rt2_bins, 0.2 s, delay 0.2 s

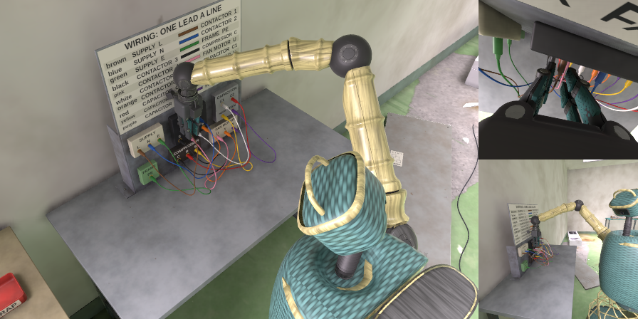R 780 -42 221, 8 1 -100, 9 -100 -1, 21. Base. Camera -189 483 1193, 55 -42 -72, -61 -79 0

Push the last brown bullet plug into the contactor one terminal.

0 124 128 137 128 128 128 208 128 128 128
